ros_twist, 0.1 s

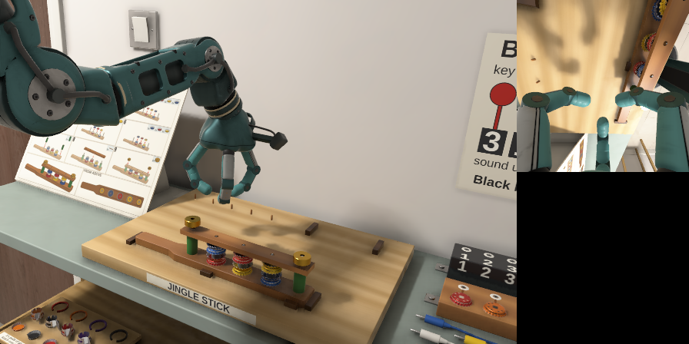R 536 -50 111, -8 3 -100, -93 35 9, 40, tips 0 -28 136, 25 14 136, -24 14 137. Base. Camera -65 -461 414, 82 46 -33, 51 -86 5

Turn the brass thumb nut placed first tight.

twist: {linear: {x: 0.000, y: 0.000, z: 0.000}, angular: {x: 0.00, y: 0.00, z: 0.00}}
gripper: {position: 0.040}
thumb: {thumb_x: 0.000, thumb_y: 0.000, thumb_z: 0.000}
index: {index_x: 0.000, index_y: 0.000, index_z: 0.000}
middle: {middle_x: 0.000, middle_y: 0.000, middle_z: 0.000}
cmd_vel: {linear: {x: -0.187, y: 0.000}, angular: {z: 0.00}}
